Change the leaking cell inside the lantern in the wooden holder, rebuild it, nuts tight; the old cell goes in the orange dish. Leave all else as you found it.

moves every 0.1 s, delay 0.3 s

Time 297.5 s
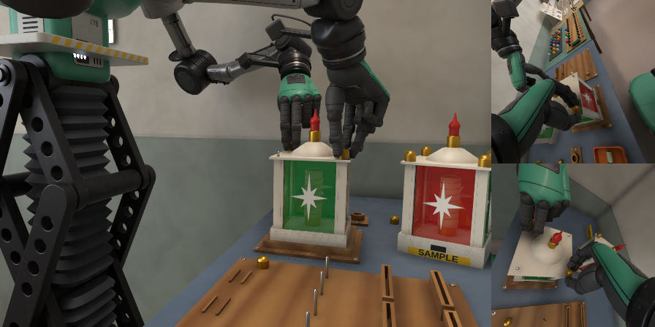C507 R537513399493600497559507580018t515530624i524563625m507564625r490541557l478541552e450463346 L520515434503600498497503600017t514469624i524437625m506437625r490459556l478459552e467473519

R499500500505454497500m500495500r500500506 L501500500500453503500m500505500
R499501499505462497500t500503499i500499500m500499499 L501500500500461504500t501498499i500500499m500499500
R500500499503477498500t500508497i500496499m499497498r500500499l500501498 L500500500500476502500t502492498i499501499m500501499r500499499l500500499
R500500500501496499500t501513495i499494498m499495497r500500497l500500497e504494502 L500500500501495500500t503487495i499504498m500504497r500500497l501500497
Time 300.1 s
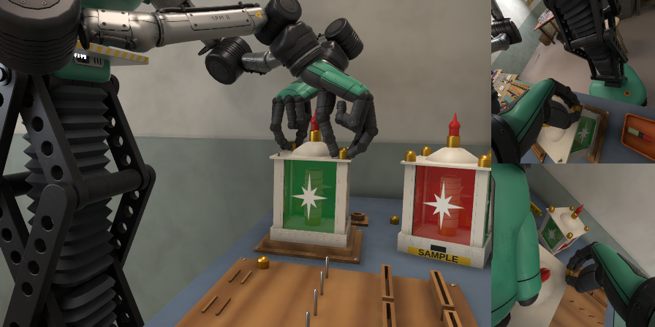C507 R537514399501600500598499481010t515534624i524560625m507559625r490542556l478541551e441475358 L520515434499600500590501545010t515465624i524440625m506440625r490457556l478458551e489468502

R501499500504453506500t500499500i500503500m500503500 L499500500495452499500t500502500i500497500m500498500
R501499499504441505500t500498500i500503500m500503500 L499500501496441499500t501503500i500496500m500497500
R500498499502440502500i500501500 L499500501498439499500i500498500e449513533
R500499499501440501500 L499500500499439499500i500499500r500502502l500501502
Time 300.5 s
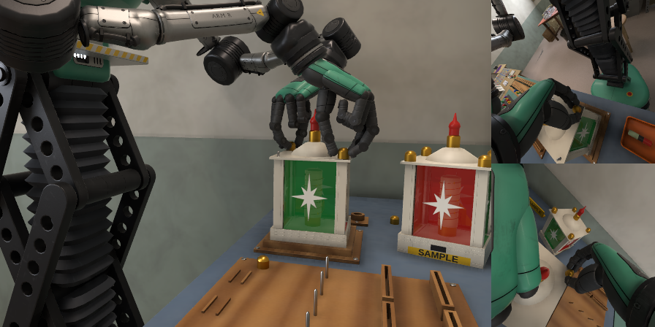C507 R537514399498600501600502493014t515532625i524561625m507561625r490541556l478541551e441474356 L520515434499600499583501556014t514468625i524439625m507438625r490457556l478458551e487469504

R500499500501440500500r500499504l501498502 L499500500499439499500r500501504l500501503
R500500501501438500500t500499500i500501501m500501500l500498505 L500500500499439499500r500503505l501503504e445516500
R500500501501438500500t500503500i500500501m500498500r500499509l500498508 L500500499499438499500t500497500i500501500m500502500r500501508l501502507
R500499500502443499500t500506500i500496500m500495500 L500500500499442500500t500494500i500504500m500505500
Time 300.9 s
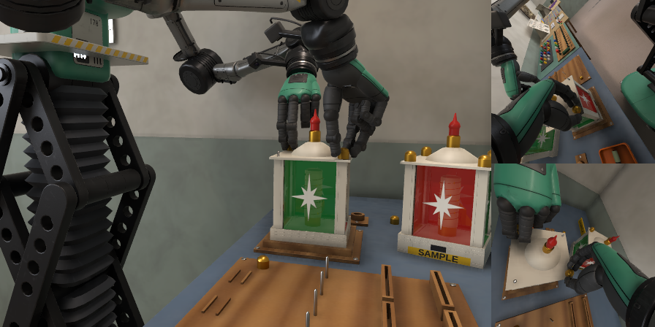C507 R537513399493600498573507568019t515530625i524563625m507564625r490541556l478541551e449465347 L520515434502600498515502599020t515471625i524436625m507436625r490457556l478459551e468474517

R499499499504450498500i500494500 L501499500500449502500e455520458
R499500499506456497500t500502499i500498499m500499499 L501500501500456503500t500495500i500505500m500505500
R499500499504471498500t500506498i499497499m499497498r500500499l501501499 L500500500500471502500t500497499i499500500m500501500
R499500499502489499500t500512496i499495498m499495497r500500497l501501497 Lt501491497i499502499m500502498r500500499l500499499
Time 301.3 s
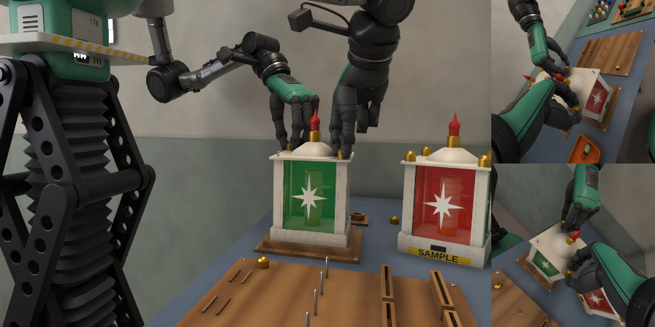C507 R538513399496600495498505600015t515532625i524563626m507562626r490540565l478539559e464454358 L520515434503600500437502578016t515468625i524437625m507437625r490460565l479461558e447481513

R500500500500511499500t500513496e491510479 L500500500501510500500t503486495i499505498m499505497r500500497l501500497
R500500500500528500500t500509497i500497499m500496499r500500497l501500497 L500499500501527500500t503486495i499506498m499506497
R499500500500537500500t500509497i499496499r500500497 L501499499500536500500t503486496i499507498r500500497l501500497
R500500500500545500500l501500498 L501499499500544500500r500500497l501500497
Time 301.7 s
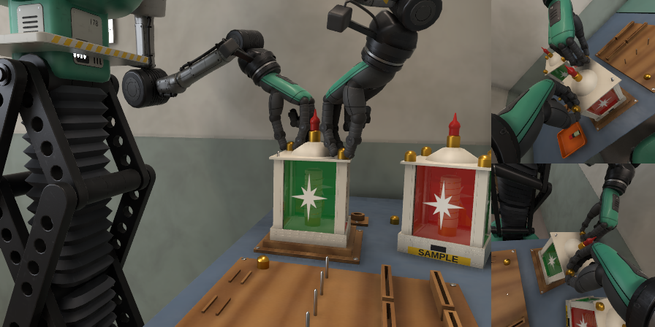C507 R537513399500600500458500591011t516534624i523560625m506560625r490540565l479539558e472446369 L520515434499600500411499546011t514466625i524439625m507440625r490459566l479461559e437485501

R500500500500554500500i499497499r500500497l500500498 L500499499500554501500t501486495e549482529
R500500501501558500500 L500498499500559501500t500486495i499505498r500500497l500500498
R500499501501557499500t501510497i499496499m500495498r500501497l500500498 L500498499499557501500
R500499501501555499500t501512496i499495498l500501498 L500498499499555501500r500499497l500499498e546488492
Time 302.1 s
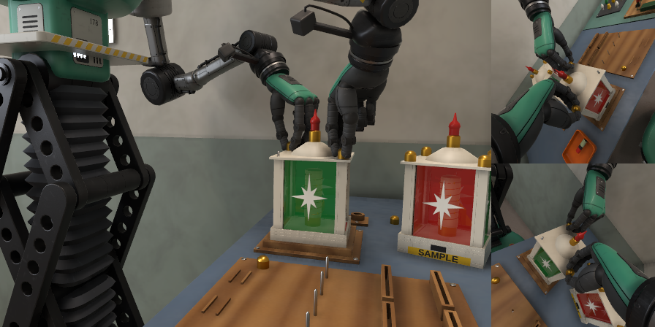C507 R537514399500600498504502600011t515534624i524559625m506560625r490540561l479539555e461456353 L520516434500600501441499581008t516465624i524441625m506442624r490460562l479461555e449481512

R500499501501554499500t501514495m500494497r500501498 L500498499499555501500
R501499501501555500500i499495498r500501499l500501499 L500497499500556501500
R501499501500558500500t501514496m500494498r500501499l500501499 L500497499500558501500t499487495r499499498l500499499
R502498501500558500500 L500497499500556501500
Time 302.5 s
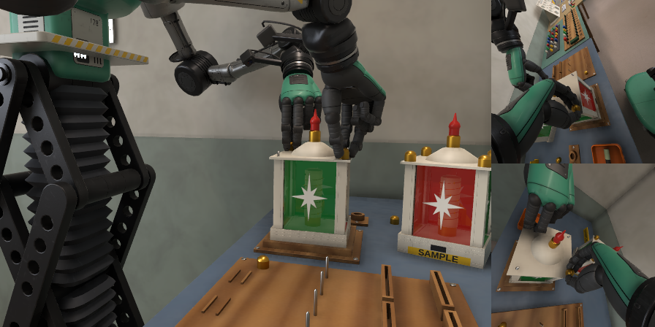C507 R537514399500600499574501567010t515534624i524559625m506560625r490541558l479540553e447464343 L520516434500600501516499599008t516464624i524440625m506442624r490459559l479461553e469474516

R501498500499539500500 L499497500499538500500
R501498500499517500500t501511497i499497499m500496498r500501499 L499497500500516500500t500490497i499504499m500503499r500499499
R500499500t501504499i500499500m500498499r500501500 Lt500496499i500501500m500501500r501500500
R500499500500496501500t501500500i500501500m500501500r500500501e503496495 L498498500500495500500t501500500i500499500m500499500
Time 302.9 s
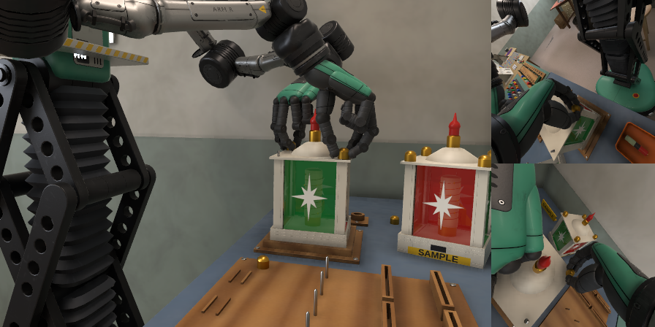C507 R537514399500600500600500496010t514534624i523559624m506560625r490542557l478541551e442473353 L520515434499600501582500558009t515465624i524440625m506442624r490458557l479459552e486469504

R500499499502475504500t501499500i500501500m500501500r500499501e504489480 L498498500497475500500t501501500i500498500r500501500
R501499499504454506500t500499500i500502500m500502500r500499500 L498499501495453499500t500501500i500498500m500498500
R500498499503443505500t500499499i500503500m500503500 L498500502496442499500t500501500i500498500m500497500e452515537
R500498499502441502500t499498499 L499500501498440499500t500501499i500498500
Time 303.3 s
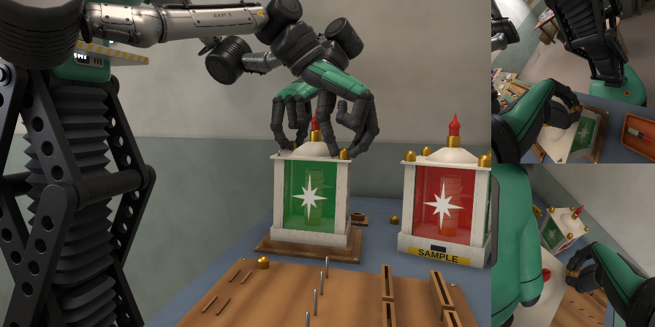C507 R538514399500600500598500483012t514533625i524559625m506561625r490542557l478541551e442473355 L520515434499600501588500547011t514466624i524440625m505441625r491458556l479459551e489468502

R500499499501442501500i500501500 L499500500499441499500t501501499i500499500
R501500499501443501500i500501500r500499502l500499501 L499501500499442499500i500501500e449512515
R500499501501441501500t500499500i500501500l501497503 L499501500499441499500
R500499501501439500500i500502501r500499506l500499505 L500500500499438499500t500501500i500499500m501499500r500500502l500501502e442521483
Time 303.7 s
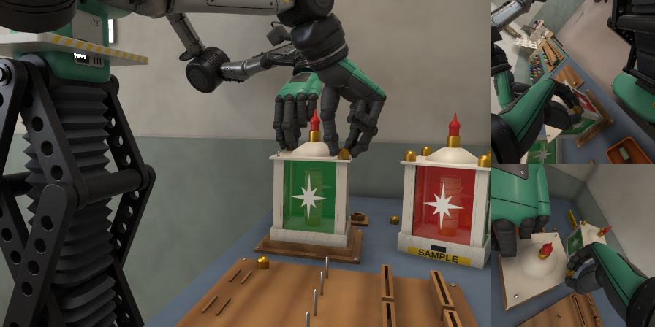C507 R537513399493600500586506551017t515531624i523562625m506563625r491541557l478541551e447465345 L520515434501600497537502593016t514469625i524437625m505438625r490459556l479459551e473473515

R500499501502442499500t501504501i500497501m500495500r499500508l501499507 L501499500500441500500t500497501i500503501m501504501r500501510l500502508
R499499500504449497500 L501499501500448502500
R499500499506454497500t501504500i500494500m500495500 L501500501500454503500t500496500i500505500m500505500
R499501498504468498500i500498499m500499499r500500501 L500500500500467502500t500498499i500502499m500501499e481507473
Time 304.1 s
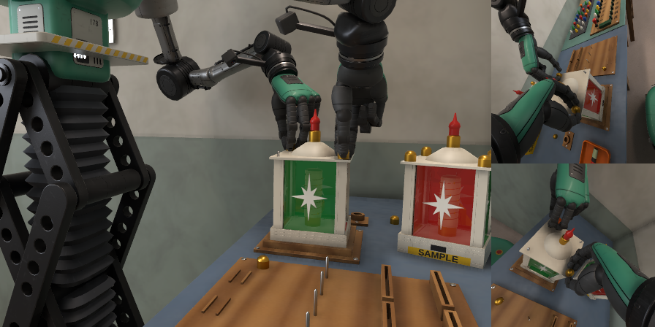C507 R538513399494600495522506597019t514529624i524563625m506564625r491540560l479539554e460456352 L519515433503600499457502590017t515469624i524437625m506437625r490459557l479459552e452479516

R499500499502485499500t500506498i499496498m500497498r500500499l500500499 Lt501493498i499503499m500504498r500500499l501500499e497501494
R500500499500507499500t500511497i499496498m500496498r500500497l500500497e494505484 L500500501500506500500t502488496i499505498m499506497r500500497l501500497
R500500500500525500500t500509497l501500497 L500500501500524500500t502487496i499506498m499508497
R499499499500535500500t500509497i499495498r500500497 L500499500500534500500t502487496i499506498r500500497l501500497
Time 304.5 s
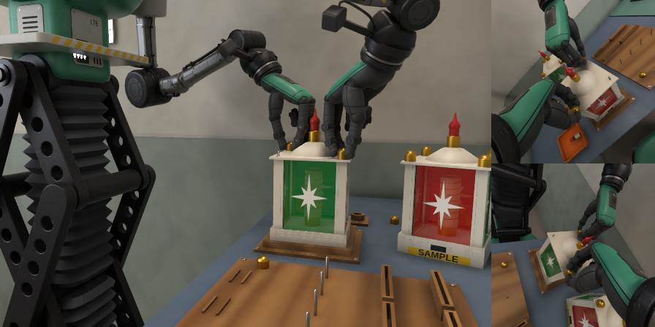C507 R538513399500600500460500592013t516532625i524560626m506559625r490540566l479539559e472446368 L519515433499600500413499549012t514468624i524441626m506440626r490460566l478461559e438485502

R499499500500542500500i499495499r500500497l501501497 L500499500500542500500t500487496r500500497
R500499500500550500500t501510497m499494498 L500499500500550500500t500489497m500505498r500500497l501499498
R500499501501556499500t501512496i499494498m499493497r500500497l500500498e459526466 L500499500500556500500t500490497i499504499r500500497l500500498e551479521
R500499501501558499500i499493498r500501497l500500498e458531483 L500498500500558501500t500489497r500500497l500500498
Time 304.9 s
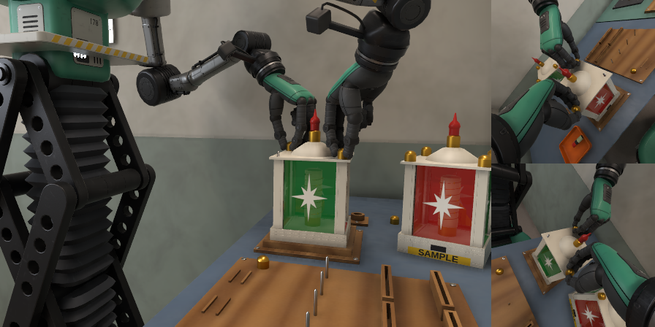C507 R538514399500600499485501599011t515534624i524559625m507560625r490540563l479539556e466451357 L519516433499600501427499568009t516466624i524442625m506441625r490460563l479461556e446482510

R500499501501558499500l500500498 L501498500500558501500t500487496i499505498m500506497l500500498
R500498501501558500500i499494498r500501498l500501498e472526507 L501498500499557501500i499506498r500499498l500499498e545490481
R501498501500557500500r500501498 L500498500499557501500
R501499501500559500500 L499498499500559501500r499499498l500499499
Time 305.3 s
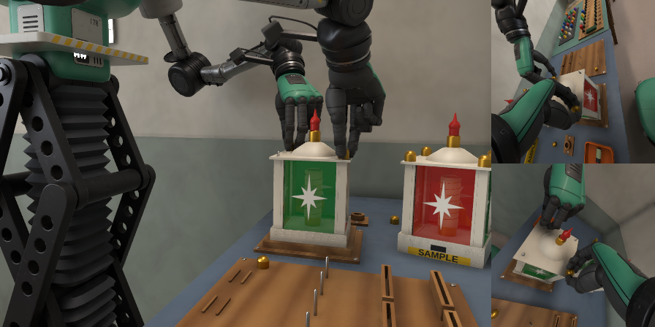C507 R537514399500600499555501583010t515534624i524559625m506559625r490540559l479540554e450462345 L520515434500600502492498600010t516466624i523442625m506441625r491460559l479461554e465474519

R501498501500559500500e497518536 L500497500500559500500t499487496r499499499l500499499
R501498500500541499500t502513496r500501499l500501499 L500497500500541501500
R501498500499519500500t502511497i499496499m500496498 L500497499500518501500t499490497i499505499m500505498l500499500
Rt501504499i500498499m500498499l500501500 L499498499t500496499i500502499m500502499l500500501
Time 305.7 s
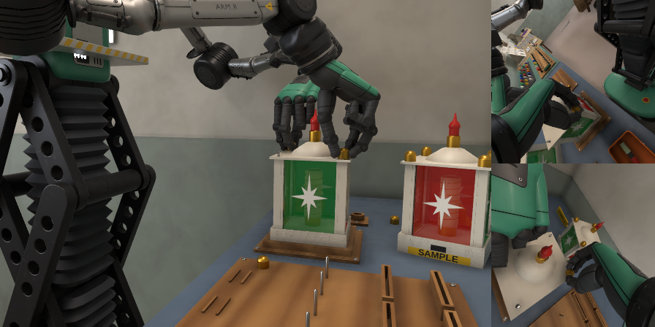C507 R537514399499600500598501518010t515534624i524558625m506559625r490542557l478540552e441472351 L520515434500600501567499575009t516466624i523442625m506441625r490459557l479460552e483470509

R499498501499498501500t500499500i500501500m500501500r500499501l500499501 L498499500500497499500t501500500i500499500m500499500l500501500
R499499500502477503500t500499500i500501500m500501500e504491481 L498499500498477499500t501501500i500498500
R500499500504454506500t500499500i500502500m500502500 L499499501495455500500t501501500i500498500m500498500
R501498499504442505500t500499500i500503500m500502500 L499499501495442500500t500501500i500498500m500497500
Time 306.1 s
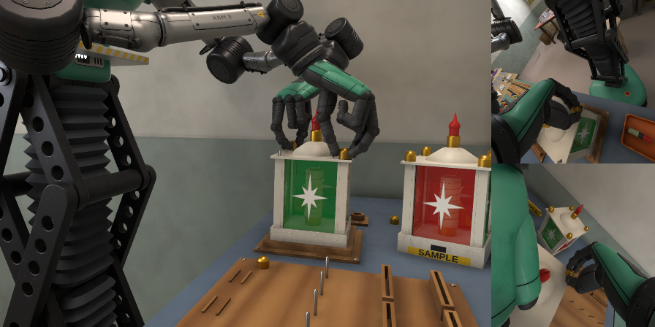C507 R538514399500600500598500480011t515533624i524559625m506559625r490542556l478541551e441475358 L520515434499600500589501545010t515467624i523442625m506441625r490459557l478459551e490467502

R501498500502440502500t500498500i500503500m500503500 L499500501497439499500t500502500i500497500m500496500e451511535
R500499499501440500500 L499500500499439499500t500502499
R499500500501440500500i500502500m500502500r500500502l501500502 L499501500499440499500i500498500r500501502l501500502e449512516
R500500500501439501500r500500503l501498503 L499501499500440499500t500501500i500498500l501501505
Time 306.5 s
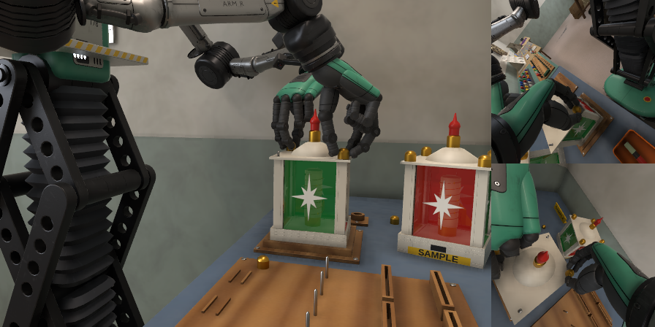C507 R538514399493600501595506531015t515531624i524561625m506561625r490541557l478540552e444469349 L520515434500600497556503583015t515469625i523439625m506439625r490459557l478460551e479470513

R500499501501437501500t500501500i500499500m501500500r500499508l501499507 L499501499500438499500t500499500i500501500m501501500r500501509l501501508e444522483
R500499500502442499500t500505500i500496500m501496500l500499506 L501499500499442500500t500496500i500505500m501505500
R499499500505449497500 L501500501499449502500t500495500m500505500
R498501499506456497500t500505500i500495500m500496500 L501501500500455503500i500505500m500505500
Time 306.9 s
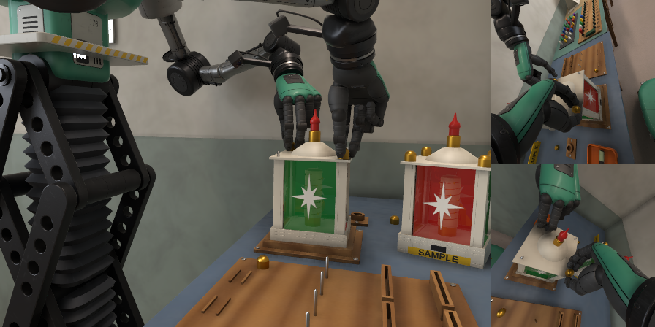C507 R538514399493600496541507591019t515530624i524563625m506564625r490541559l479540553e456460350 L519515434503600499475502597020t515471624i523436625m506436625r490459559l479460553e459475520

R499500499504470498500t501502500i499499500m499500500 L500501500501469503500t500497500i500501500m500501500
Rt501507498i499498499m499498499r500500499l501501499 Lt501497499i500503499m500502499
R500501499500509499500t501513495i499496498m500495497r500500497l501500497e493508482 L500500500501509500500t502491497i499505498m499504498r500500497l500500498
R500500500500526500500t500509497i499496499m500496498l501500497 L500500500501526500500m499505498l501500497
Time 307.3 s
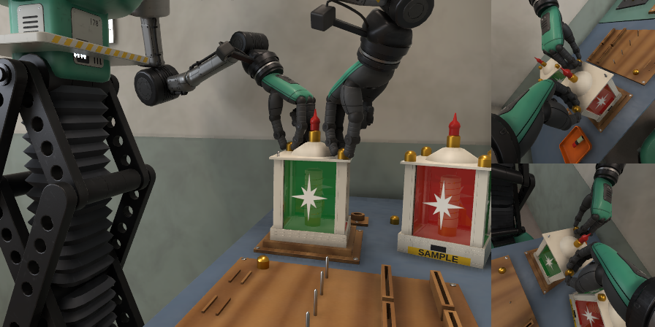C507 R538513399499600498469501595013t515533625i524560625m507561625r490540566l478539559e470448365 L520515434501600499417501556013t515468624i524440626m506440626r490460566l479461560e441484507

R499500500500536500500t499508497i499494498m500495498r500500497l501500497 L500500500500536500500t502491497i499505498r500500497
R499500501500543500500t500509497r500500497l501500498 L500499499500543500500t501490497i499506498m500504498r500500497l501499497e537485532
R500500501500551499500t501508498i499495499l500500498 L500499499500551500500t500489497i499507498m500504498r500500497
R500499500501556499500t502510498r500500497l500500498 L500499500500556501500t499490497i499506498r500500497l500500498e550481519
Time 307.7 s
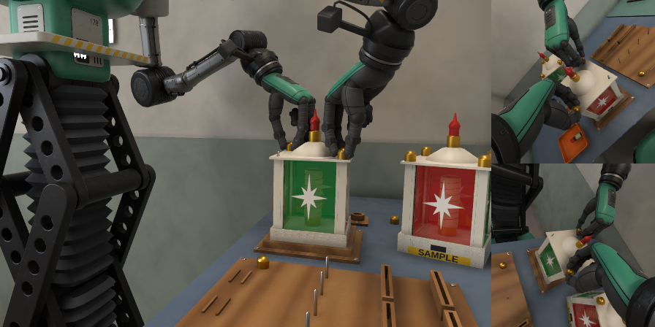C507 R538513399500600499473501596010t515535624i524560625m506561625r490540563l479539557e468449362 L520515434499600501419499559010t515466624i524441625m506441625r490460564l479461558e443483507

R500499500501557500500t502511497l500500498 L500498500500557501500t499489496r500499497l500500498
R500499501501555500500t502513496i499494498m500494498r499501497l500501498 L500498499500556501500t499488496l500500498
R500499501501554500500 L500498499500555501500r500499497l500499498
R500499501501555499500l500501499 L500498500499555501500l500499498e541491474
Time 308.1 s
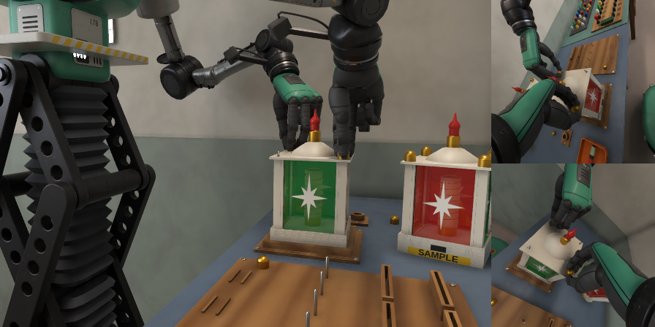C507 R537514399500600498539502592010t514534624i524559625m506560625r491540560l479539554e453460346 L520515434500600501474499596009t516466624i524442625m506442625r490460561l479460555e460476518

R501500501500558500500r500501499l500501499 L500497500499557501500
R501499501500559500500t502513496 L500497499500559501500r500499499l500499499
R501499501499543500500 L500497499500542501500
R501499500499521499500r500501499l500501499 L500497500500519500500
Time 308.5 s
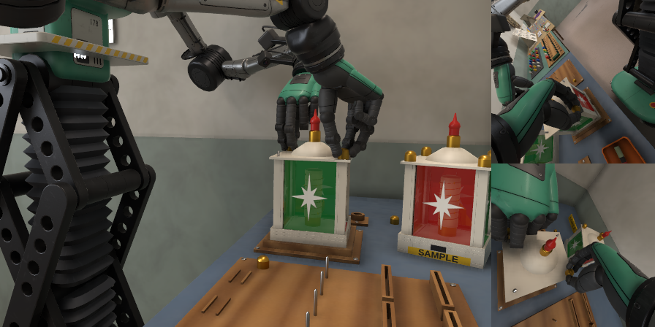C507 R537514399500600500592500539010t514535624i524559625m506560625r490541557l479540552e444467344 L520515434500600501549499587009t516466624i524441625m506442625r490459557l478459552e478471513

L498498500500504500500t500489496r499499499
L498498500
L499499500500500500500
hold
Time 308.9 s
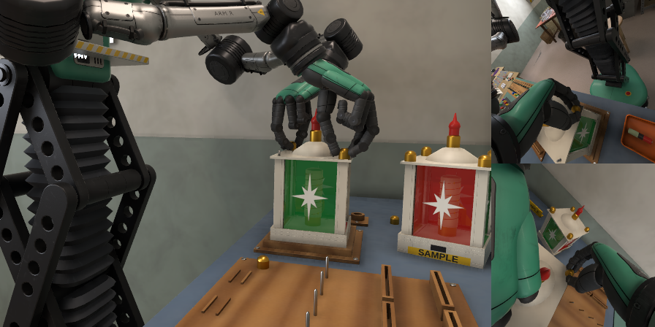C507 R538514399501600500598499481010t514534624i524558625m506560625r490542557l478541551e443473355 L520515434499600500589501546009t515466624i524442625m506442625r490458556l478458551e489467502

hold
hold
L499500500500500500500
hold
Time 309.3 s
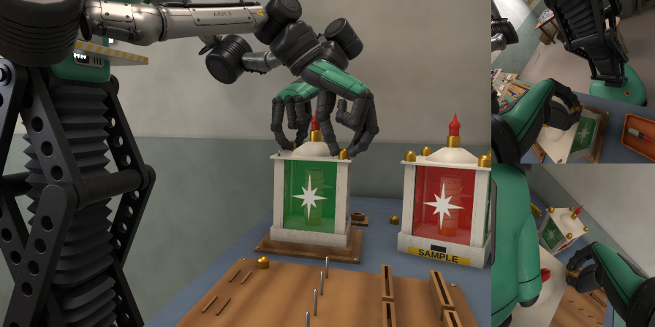C507 R538514399501600500598499481010t514534624i524559625m506560625r490542556l478542551e443473355 L520515434499600500589501545009t515466624i524442625m506442625r490458556l478458551e489467502

L500499500
hold
hold
Rt502508498i499497499m500497499 L499498500t500494498i499503499m500503499
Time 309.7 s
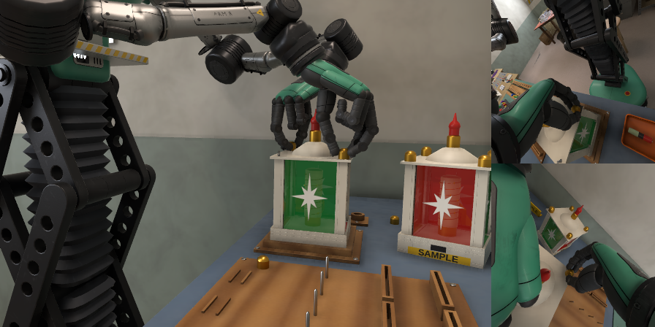C507 R537514399501600499598499481010t514534624i524558625m506560625r490542556l478542551e443473355 L520515434499600500589501545009t515466624i524442625m506442625r490458556l478458551e489467502

Rt500501500i500499500m500499500 L499497499t500499500i500501500m500501500
Rt500499500i500501500m500501500 L499497499500499500500t500501500i500499500m500499500
R500500500500497501500t500499500i500502500m500502500 L499497500500496499500t500501500i500498500m500498500
R499500500500479501500t500499500i500503500m500503500 L499499500500479499500t500501500i500498500m500497500
R499500500500460500500t500499500i500503500m500503500 L500500500500460500500t500502500i500498500
R499500499500449500500t500498499i500503500 L499501500500449500500m500498500
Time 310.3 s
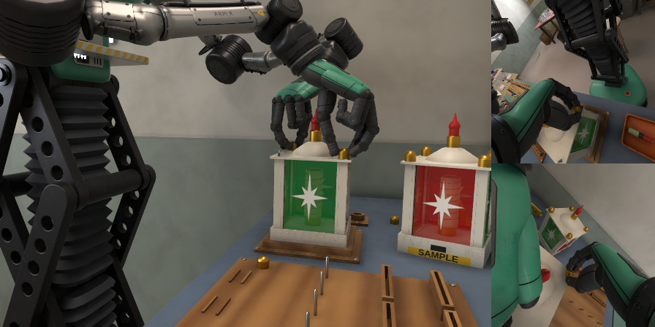C507 R538513399501600499598499481012t513532625i524559625m506560625r490542556l478542551e443473355 L520515434499600500589501546012t516468624i524441625m506441625r490458556l478458551e489467502

R500500499500447500500t500498499 L499501501500447500500
R500499499501446500500t501498500i500502500m500501500r500499502l500499502 L499501501500447500500i500498500m500498500r500500503l501502502
R500499500501446500500t501499500r500499504l500499503 L500501501499447499500r500501504l501502503e458509521
R500499499501446500500l501498506 L500501500499447499500i500498500m501498500r501503505l501502505
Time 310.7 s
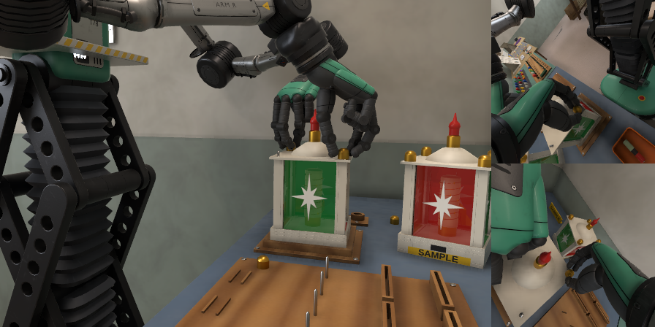C507 R537514399500600499597501526018t513530625i524562625m506563625r490542556l478542551e443469347 L520515434500600501559500580016t515470624i524438625m506438625r490458556l478458551e481470510

R500500500501447500500t501503500i500497500m500497500r500499508l501498507 L499501500500446499500t500498500i500503500m501503500r500502508l500501507
R500500500501447500500t501505500i500495500m500495500 L499500499500446499500t500496500i500505500m501505500e454518489
R500499501501450500500m500495500 L500500500500450499500m500505500
R500498500501466500500t500504500i499496500m500496500 L500500500500467499500t500497501i499504500m500504500
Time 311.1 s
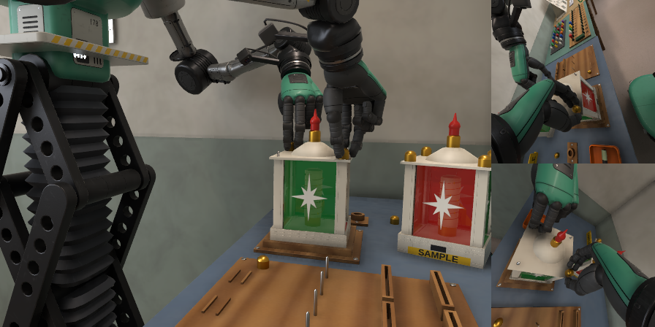C507 R538514399500600498553502585021t514529624i524564625m506564625r490541559l478540554e451460344 L520515434499600501489499599019t515470624i524436625m506436625r490459560l479461554e465474520

R499499500500489501500t500500499i499499500m500499500 L500500500500489499500t501494498i499503499m499503498r500500499l501500499
R500500499499518500500t501509497i499496498m500496498r500500499l500500499 L499501499501518500500t502485495i498507497m499506496r500500497l501500497
R500500499499540500500t502517494i499492497m499492496r500500497l501500497 L500500499501541500500t503479492i498510496m499509495e537484521
R500500499500551500500t502522492i498490496m499490495 L500499500501552500500r500500497l501500497
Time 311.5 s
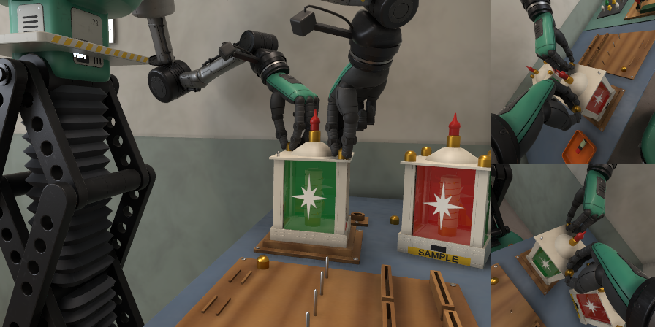C507 R538513399501600500491500600013t515532625i524560626m506560626r490540566l479539559e464453355 L520515434499600500431500573013t515468624i524440626m507440626r490460566l478461560e449480514

R500499500501554500500m499490495r500500497l501501497 L500498499500554501500t502480492i498511496m500509497r500500497l501499497
R499499501501554499500i498490496r500500497l501500497 L500498499500554501500m500508497e544486494
R500499501501553499500i498489496l500500498 L500498499499553501500i498511496r500500497l500500498
R500499501501553499500r500500497l500500498 L500498499499553501500t500480492r500499497l500500498
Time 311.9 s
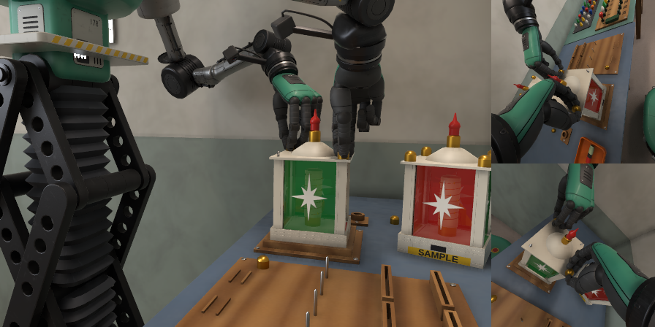C507 R538514399499600498534502594009t515535623i524559625m506559625r490540563l479539557e455458346 L520515434500600501468499595009t516465624i524441625m506442624r490460563l479461557e461475520

R500499501501554500500l500500498 L500497499500553501500
R501499501500554500500r500501497l500501498 L500497499500554500500r500499498l500499498
R501499501500551500500 L500497500500550500500
R501499501499534500500 L499497500500533500500
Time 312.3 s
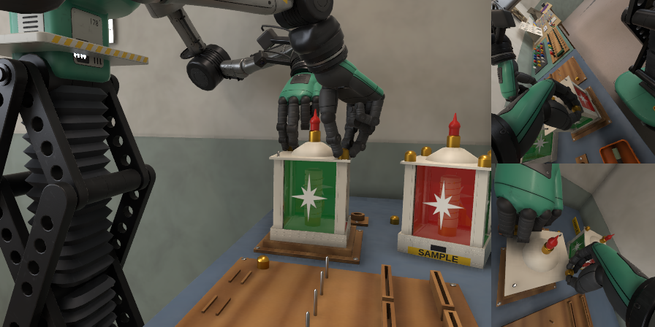C507 R537514399500600499589501546009t514535623i524559625m506559625r490540560l479539554e445464342 L520515434500600501541499591008t517465624i524441625m506443624r490460559l479460554e477470515

R500499500t505520493i498491497r499501499l500501499 L499497500t499480492r500499499l500499499
R500499500499503500500
hold
Rt506520493r500501499l500501499 Lt498480492r500499499
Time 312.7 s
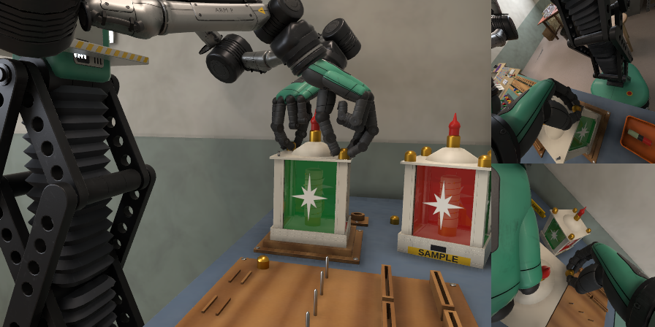C507 R538514399500600500599500483009t512535623i524558625m506559625r491541558l479540552e444471353 L520515434500600501588500548008t517465624i524441625m506443625r490459557l478459552e490466503

L499499500500500500500
hold
L499499500
hold
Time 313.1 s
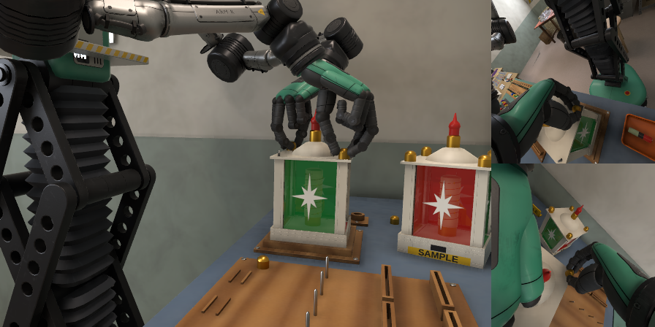C507 R538514399501600500598499481009t513535623i524558625m506559625r490542557l478541551e444472354 L520515434500600501589500546008t516465624i524441625m505443625r490458557l478459551e490466503

L500499500500500500500
hold
hold
Rt507520492r500501500
Rt507519493 L499499500t497481493m500507497r499499500
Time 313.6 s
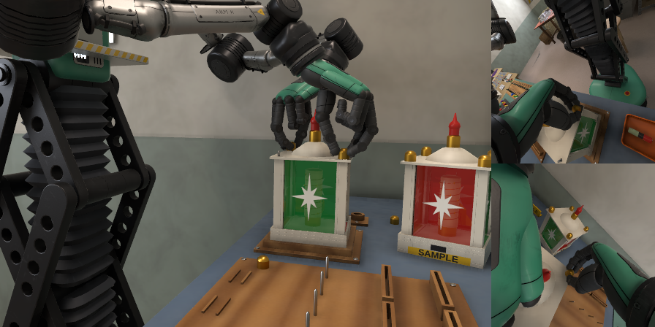C507 R538514399501600499598499481009t513535624i524558625m506559625r490542556l478542551e444472354 L520515434499600501589500545008t516465624i524441625m505443625r490458556l478459551e490466503

Rt503509497i499496498m500495498 Lt498491497i499505498m500503498
Rt499500500i500501500m500501500r500499500 L499497500t501500500i500499500m500499500r500501500
Rt499499500 Lt500501500r501501500
Rt500499500i500502500m500502500 L499497500500499500500t500501500i500499500m500498500
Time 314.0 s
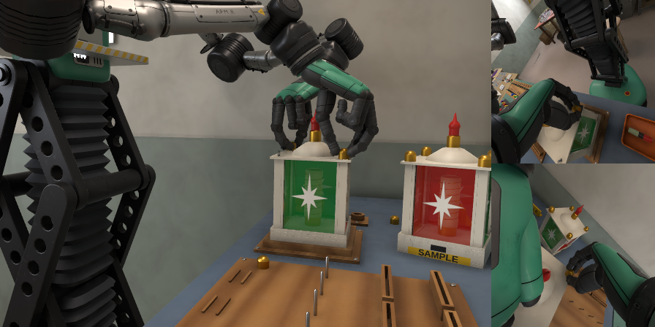C507 R538514399500600499598499481009t514535624i524558625m506559625r490543556l478542551e444472354 L520515434499600500589500545008t516465624i524441625m505443625r490458556l478459551e490466503

R499500500500484501500t500499499i500502500m500503500 L499499500500484499500t500501500i500498500m500498500
R499501500500461501500t502500500m500501500r500500502l500499502 L499501500500461499500t499501500i500499500r500500502l500501502
R499501499500446500500t503502500m501500500r500498510l501497509 L499502501500446500500t499492498i499504499m501503499r499501509l501502507
R499500498500443500500t503511498i499496499m500495498r500499508l501498507 L499501501499443500500t500484495i498509497m500507497r499501506l501501505
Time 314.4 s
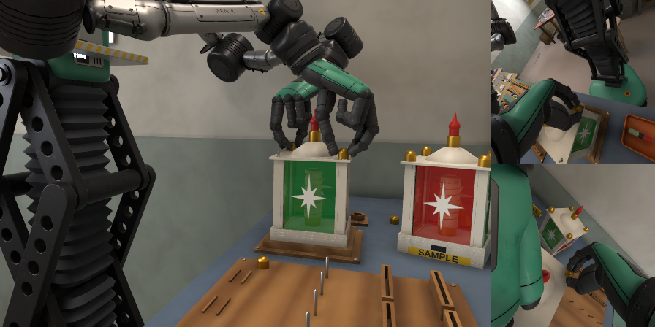C507 R538513399501600499598499481013t513531624i524559625m506560625r490542556l478542551e444472354 L520514434499600501589500546013t516468624i524439625m505441625r491458556l478459551e490466503

R500499498501452499500t503519495i499492498m500491497r500500502l501499502 L499500500499452500500t502477492i498511496m500510496r499500501l501500501
R501498499501472499500t502522492i498490497m499490496r500500497 L500500500499472500500
R501499500501497500500t500520492r500500497 L500500499500497500500t506479493m500510496r500500497l500500498
R500500500501524500500t499520492i498490496m500491496r500500497l501501498 L500500499500525500500t507480493r500499497l500499498
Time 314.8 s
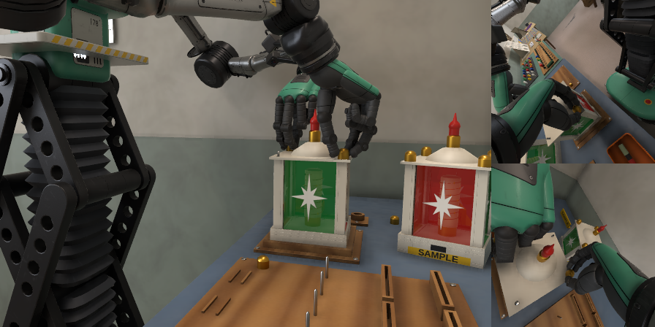C507 R537514400499600498590501543013t515533624i524560625m506561625r490540564l479539558e445465343 L520515434500600501544499590011t514467624i524441625m506441624r490459563l479460557e479469515

R501500500501544500500l501501498 L500500499500544500500l500499498
R501500500500555500500r500500497l500501498 L500500499500555500500t506480492r500499497l500499498
R501500500500558500500t500520492i499491497r500501497l500500498 L500499500501557501500
R501499499500541499500 L499499500501541501500t501479492i498510497m499507497r500499498l500499498
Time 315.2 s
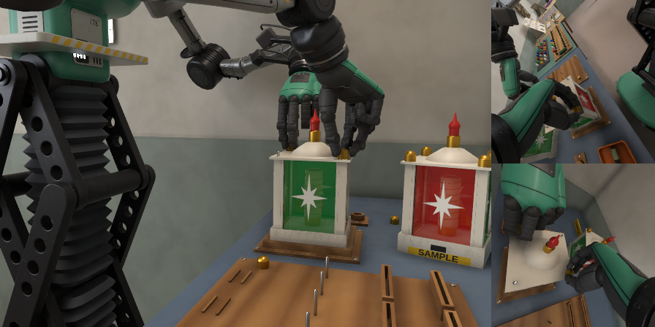C507 R537513399500600499585500552009t517535624i523559625m505559625r490541561l479540555e446463342 L520515434500600501535499594009t513465624i524442624m506442625r490459560l478460554e477470517

R501499499499519499500t502521492i499494498m499490495l500501498 L499499501
Lt498481493i498512496m500505497r500499499
Rt504522492m499489495r499501499 L499500501500500500500
hold
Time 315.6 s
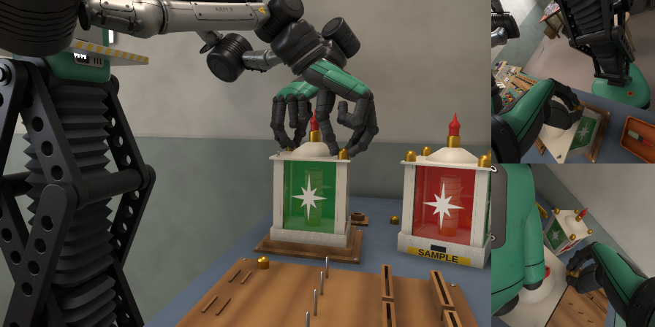C507 R538513400500600501599500485008t513534624i524556624m506560625r491541557l479540553e444471353 L520515433500600501587500549008t519465624i524440625m506444624r490458557l478458552e490466504

Lt497482493
R500500500500500500500 L500500500500500500500
hold
Rt505521492m500490496r500501499 Lt496482492
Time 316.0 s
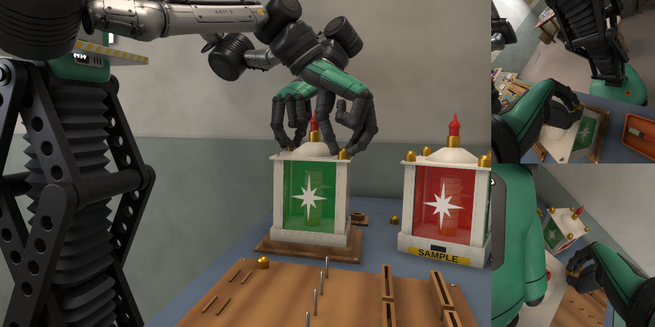C507 R537513400501600500598499481008t513535624i524556624m505559624r490542556l479541551e444472354 L520514433500600500589500546007t519464624i524440625m506444624r490457556l478458551e491465503

hold
R500500500
hold
Lt496482493
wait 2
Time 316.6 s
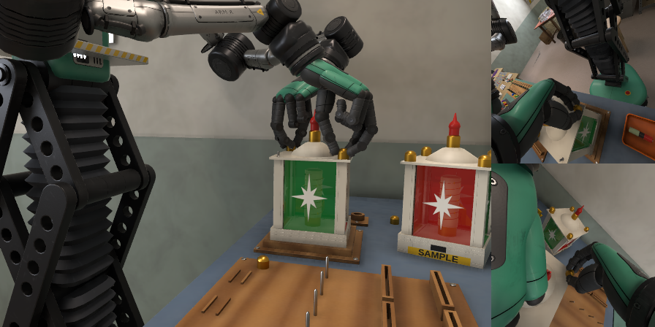C507 R537513400501600500598499481008t513535624i524556624m506559625r490543556l478541551e444472354 L521514433500600500589500546007t518464623i524440625m506444624r490457556l478458551e491465503

R501500499t503511497i499497499m500494498 L499500500t498491497i499506498m500503499
Rt500499500i500499500m500499500 L498500501t501500500i500500501m500501500
Ri500501500m500501500 Lt500501500i500499500m500499500
R500500499500496501500t500499500i500502500m500502500 L499500501500496500500t500501500i500498500m500498500
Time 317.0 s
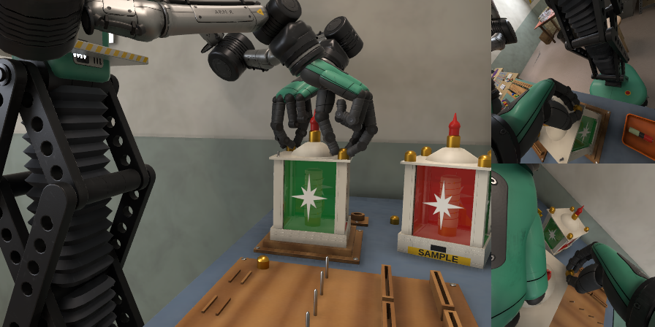C507 R537513400501600499598499481008t513535624i524556624m506559625r490543556l478541551e444472354 L521514433500600500589500546007t518464623i524440625m506444624r490457556l478458551e491465503

R500500499500476501500t500500499i500503500m500503500 L499500501501475500500t499501499i500497499m500497500
R499500499500454500500t500499500i500503500m500503500 L499501501500453500500t496502501i499504500m501497502r500503510l501503509
R499500499500443500500t500498499i500503500 L499501501500443500500t497494499i499505499m501501500r500503509l501503508
R499499499500443499500t502500500i500502501m501499500r500498505l500498504 L499500501499444500500t500485496i498509498m500506498r500501505l501501504
